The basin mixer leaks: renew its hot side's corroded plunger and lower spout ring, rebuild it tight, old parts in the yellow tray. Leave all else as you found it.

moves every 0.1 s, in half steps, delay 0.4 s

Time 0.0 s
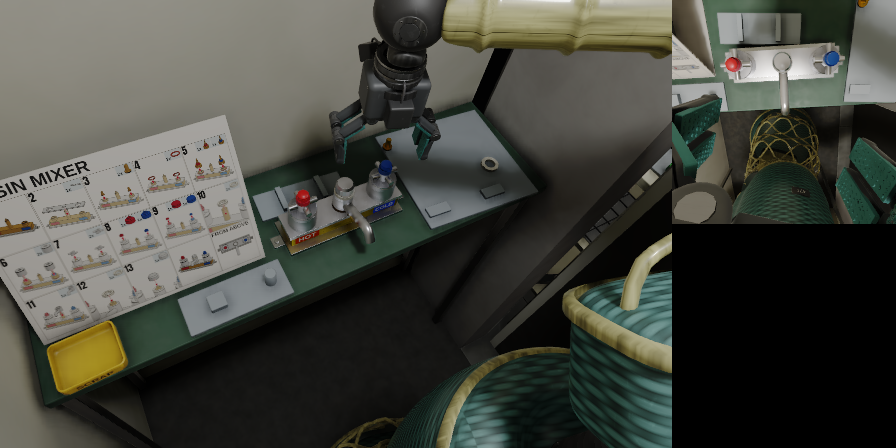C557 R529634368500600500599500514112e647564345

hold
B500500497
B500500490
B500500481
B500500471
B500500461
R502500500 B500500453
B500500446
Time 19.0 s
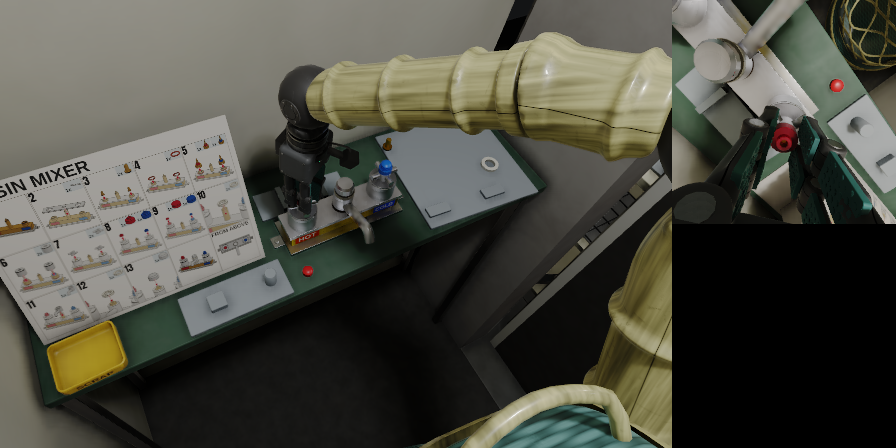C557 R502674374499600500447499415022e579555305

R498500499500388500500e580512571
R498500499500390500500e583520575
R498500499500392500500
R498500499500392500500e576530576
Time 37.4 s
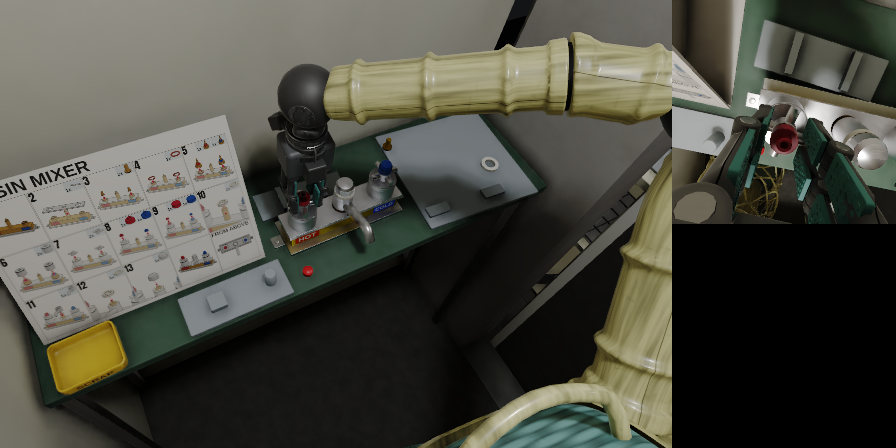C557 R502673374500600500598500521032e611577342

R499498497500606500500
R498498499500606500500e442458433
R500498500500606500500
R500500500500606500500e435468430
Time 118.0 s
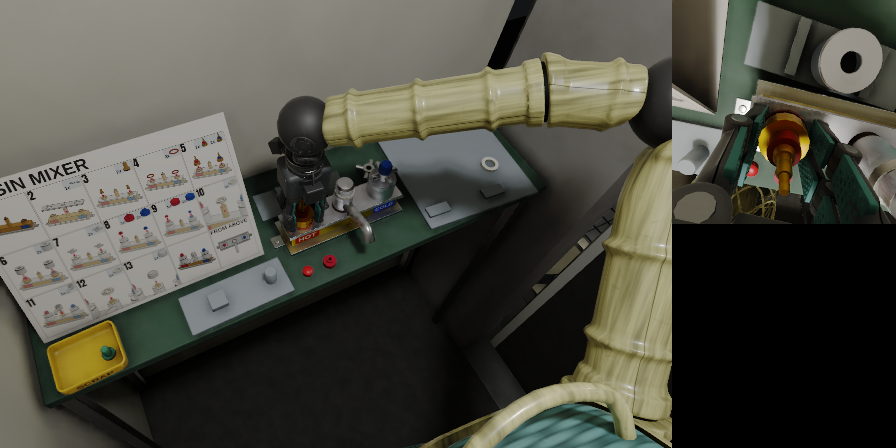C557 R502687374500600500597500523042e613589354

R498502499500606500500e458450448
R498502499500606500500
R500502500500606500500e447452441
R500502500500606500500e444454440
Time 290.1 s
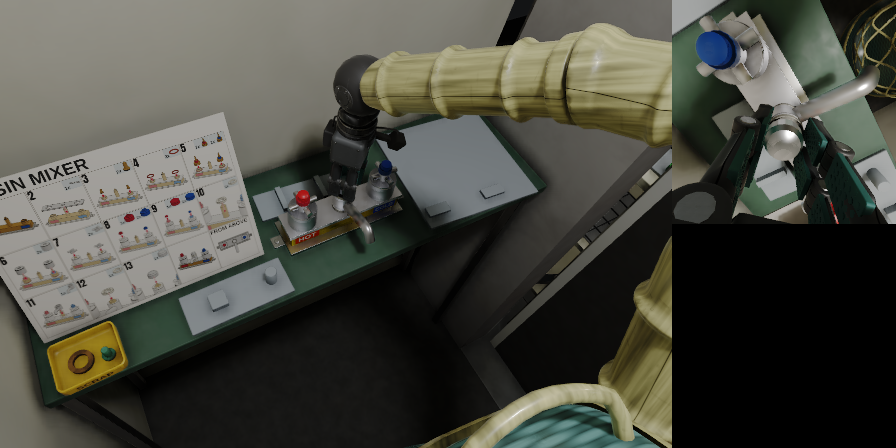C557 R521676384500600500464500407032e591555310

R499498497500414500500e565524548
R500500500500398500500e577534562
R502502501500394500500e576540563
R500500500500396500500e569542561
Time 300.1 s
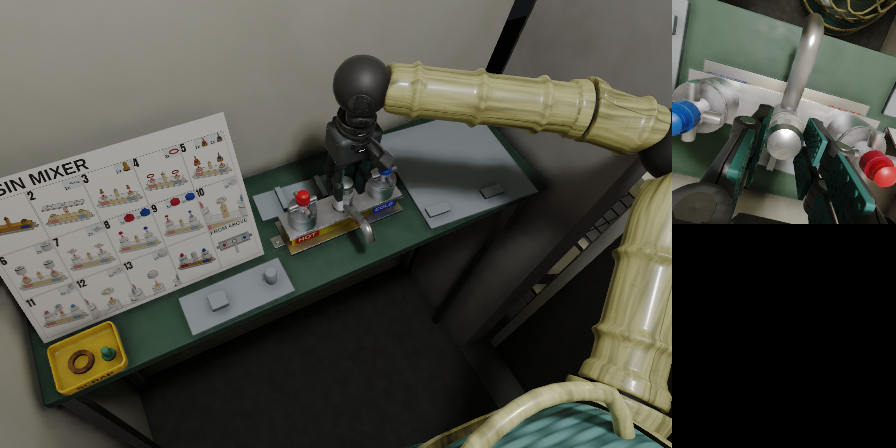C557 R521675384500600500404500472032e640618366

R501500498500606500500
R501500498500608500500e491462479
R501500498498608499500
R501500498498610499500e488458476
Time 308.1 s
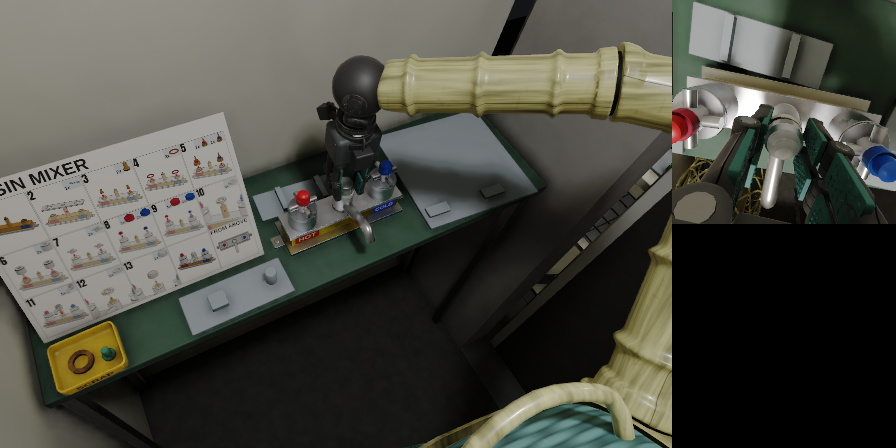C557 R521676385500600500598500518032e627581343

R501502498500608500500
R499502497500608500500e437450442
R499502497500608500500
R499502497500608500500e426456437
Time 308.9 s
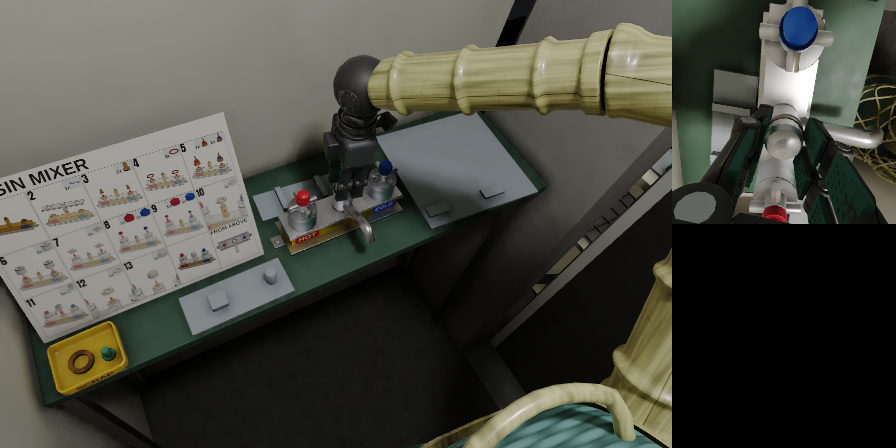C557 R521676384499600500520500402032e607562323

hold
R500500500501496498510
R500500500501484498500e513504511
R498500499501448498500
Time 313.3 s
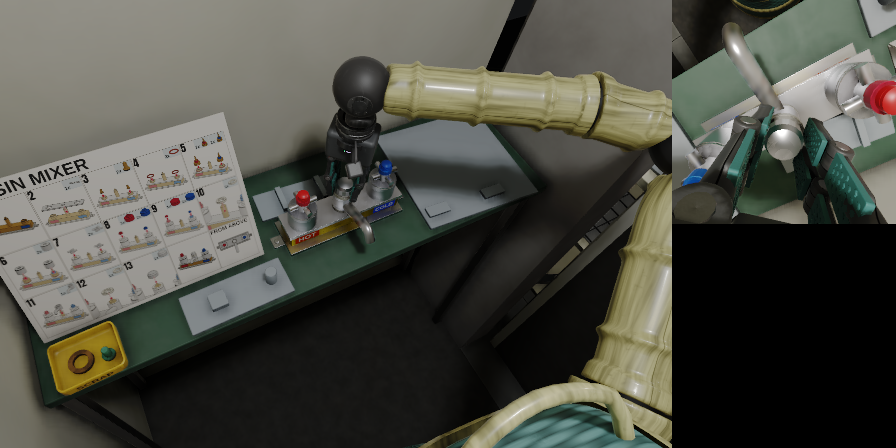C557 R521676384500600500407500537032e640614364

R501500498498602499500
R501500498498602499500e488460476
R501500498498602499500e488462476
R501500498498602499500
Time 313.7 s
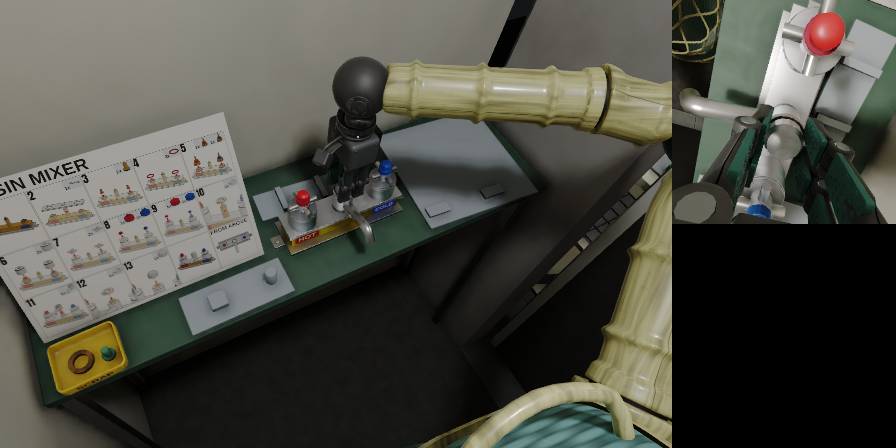C557 R521676384500600500461500592032e638606360

R501500498500606500500e482454469
R501500498501608498500
R501500498500608500500e475450465
R501500498500608500500
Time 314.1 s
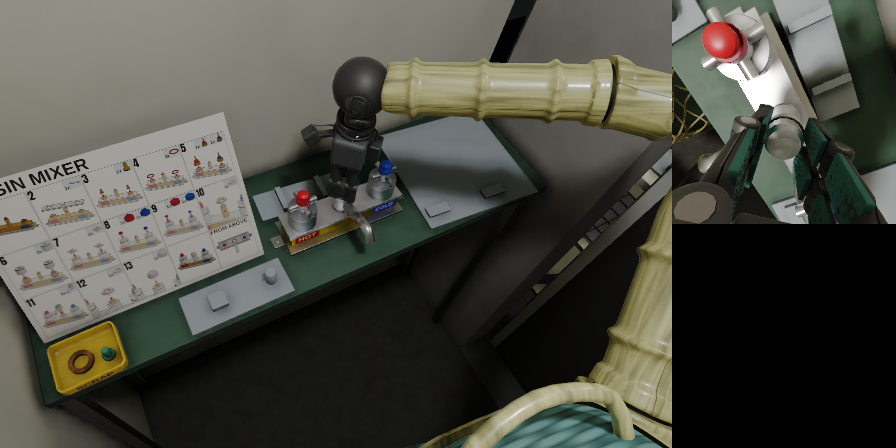C557 R521676384500600500536500593032e636598355

R501498498500608500500e468450460
R501498498499608497500
R501498498500608500500e460448455
R500498500500610500500
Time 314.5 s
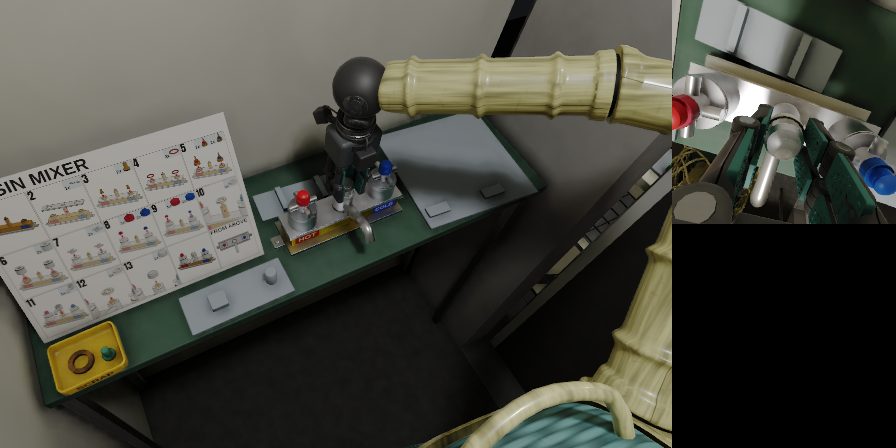C557 R521677384500600500591500542033e631587348

R501498498500606500500e449448448
R500498500501608498500
R501498498501608498500e438448444
R501498498501608498500
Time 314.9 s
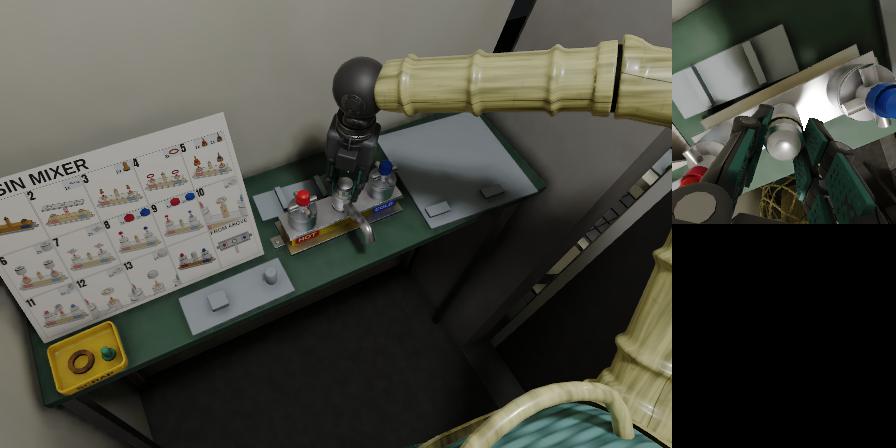C557 R521677384499600500590501456033e622574336

R501500498500608500500e429456441
R501500498500606500500
R501500498500606500500e423466438
R500500500501578498500
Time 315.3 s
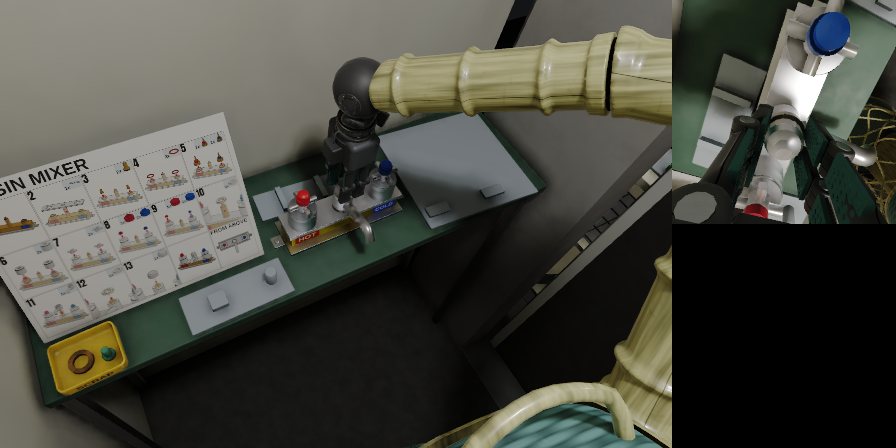C557 R521677384500600500542500409033e613566328

R500498500501536498500
hold
hold
R501500498500506500512
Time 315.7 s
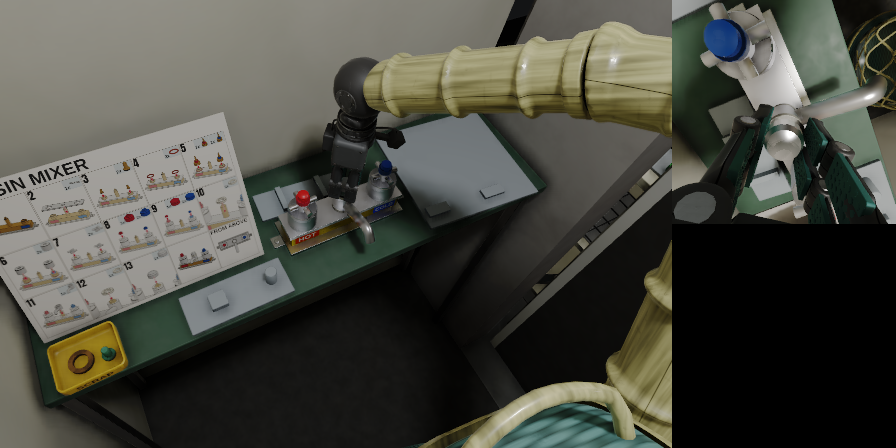C557 R521677384499600500466500406032e598558316

Re490496492
Re483494487
hold
R498494499
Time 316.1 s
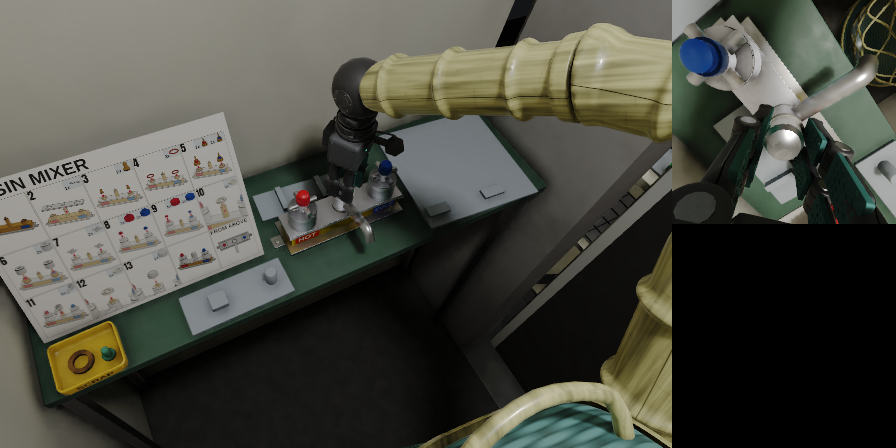C557 R521677384500600500454500411032e594557313

R502478501e491492479
R501460496
R501446485500496500500
R506444468500482500540
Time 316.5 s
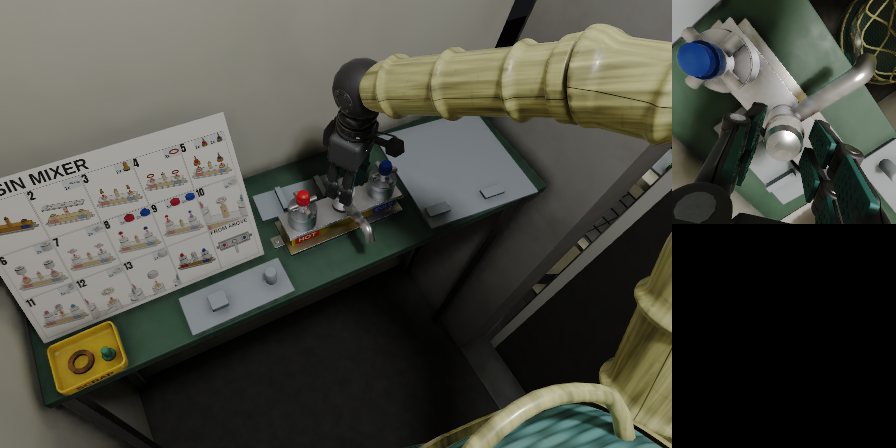C557 R521677384500600500452500412044e592556311

R513448443500456500540e568488468
R517452421500436500540e592492473
R521456412498430499538e597496475
R518460413498434499500e590502477
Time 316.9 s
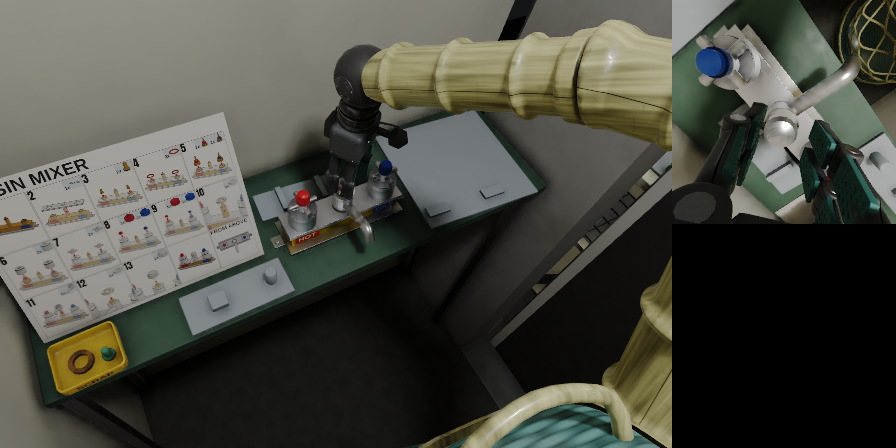C557 R521669383500600500453500412044e593553306

R514472430498448499500e575508490
R508482456498466499500e557512509
R503492482498484499500e532510512
Re510506508
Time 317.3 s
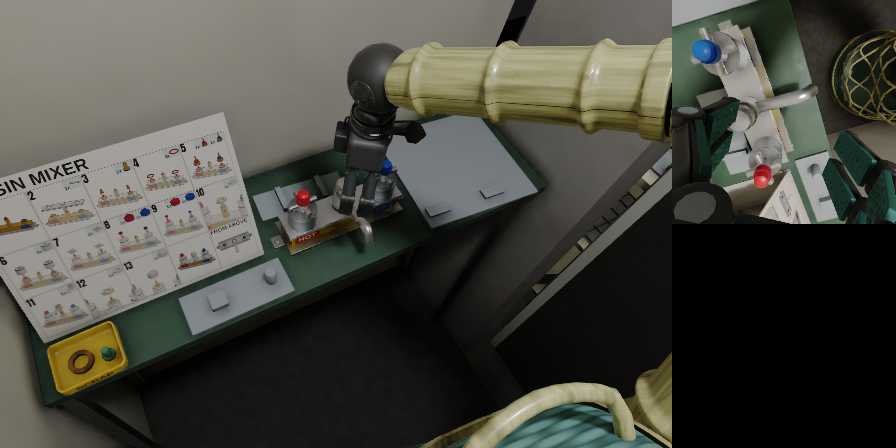C557 R525658367500600501494501400098e610551299

hold
hold
hold
hold
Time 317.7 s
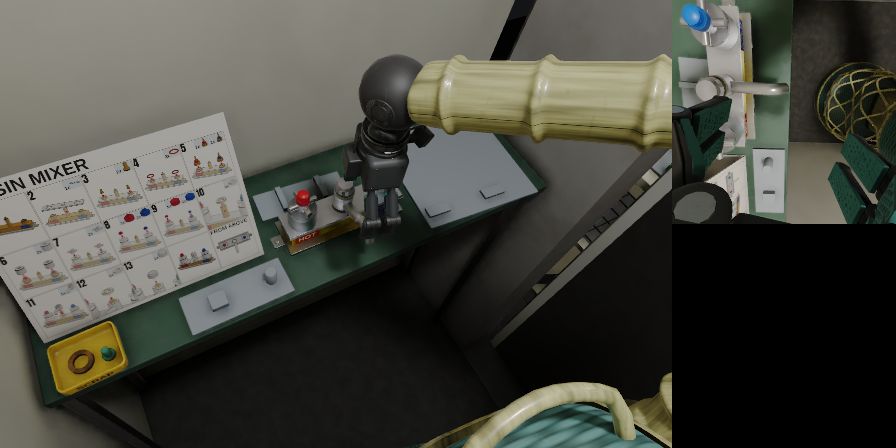C557 R528654357500600501522501402100e623553298

hold
hold
hold
hold
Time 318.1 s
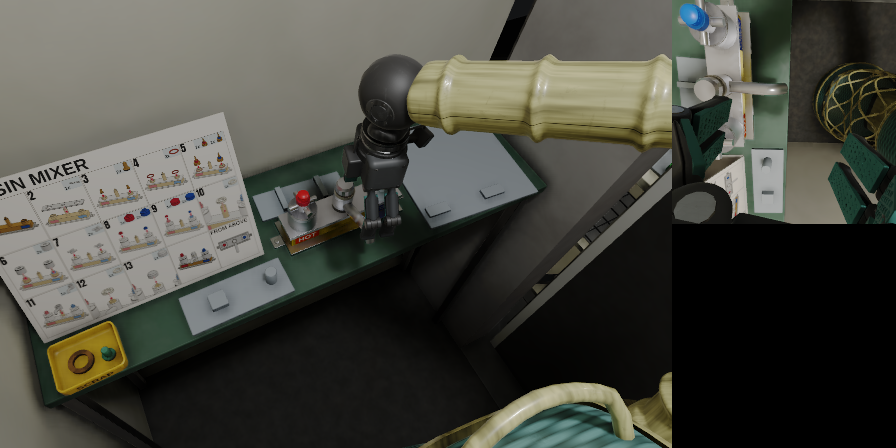C557 R527654357500600500522500402100e623553298

hold
hold
hold
hold
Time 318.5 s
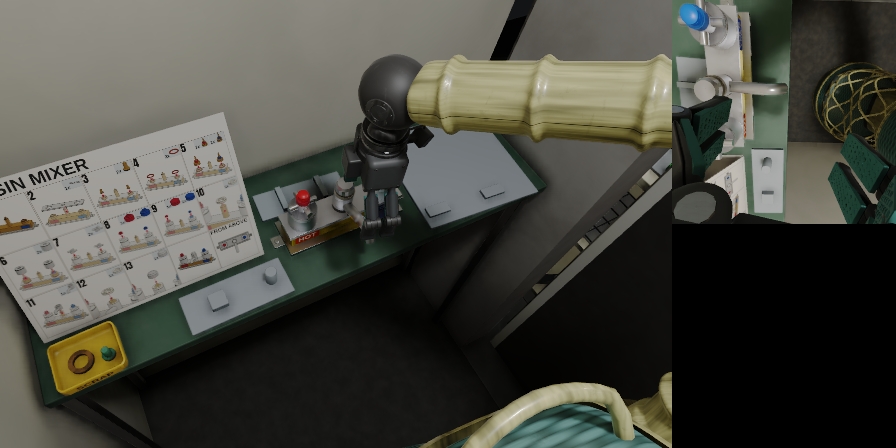C557 R527654357500600500522500402100e623553298

hold
hold
hold
hold
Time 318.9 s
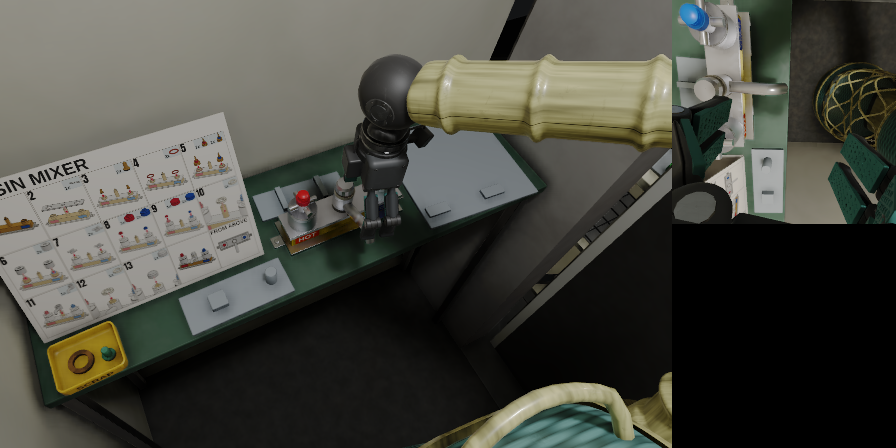C557 R527654357500600500522500402100e623553298

done
